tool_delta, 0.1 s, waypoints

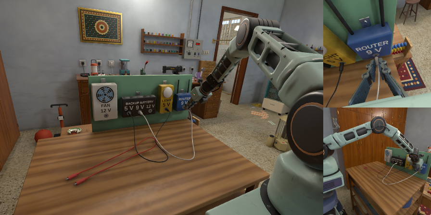R 186 342 1011, -31 74 60, 89 0 46, 12. Base. Camera 470, 2 33 94, 100 -6 0

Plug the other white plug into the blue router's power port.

R513501509498499502488 B500500500
